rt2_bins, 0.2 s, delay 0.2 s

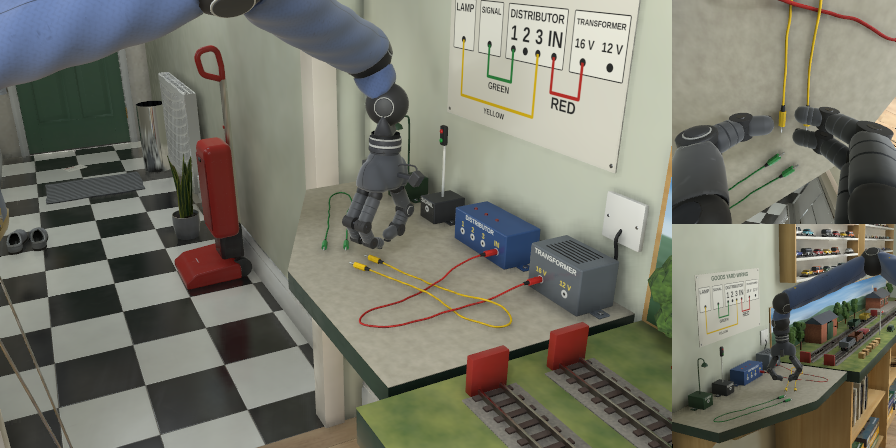R 873 -73 47, -6 -4 -100, -84 -54 7, 23, tips 0 -24 158, 15 22 160, -15 22 160. Base. Camera 561 -1211 577, 18 91 -38, 98 -21 -2

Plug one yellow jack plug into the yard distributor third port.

0 128 128 115 128 128 128 216 128 128 128 128 128 128 128 128 128 128 128 128
